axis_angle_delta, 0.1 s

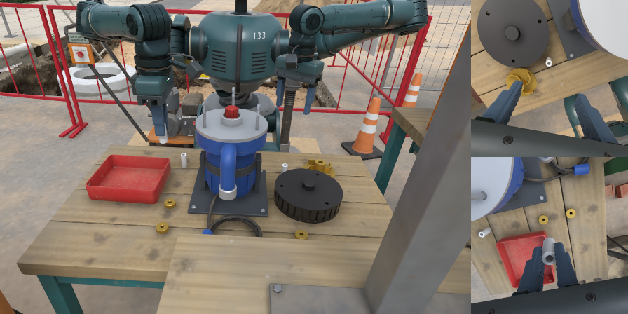R 536 -152 966, -1 0 -100, 100 1 -1, 16. L 357 154 957, 1 -1 -100, -58 -81 1, 72. Base. Camera 1110 24 1260, -85 -2 -53, -4 100 3

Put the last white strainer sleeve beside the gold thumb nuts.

right position: 1.9 -2.4 -5.6; rotation: -0.03 -0.04 -1.00 8.9; gripper: 0.0
left position: 0.3 -0.7 4.8; rotation: 0.00 0.00 -1.00 17.5
base: 0.0 0.0 0.0
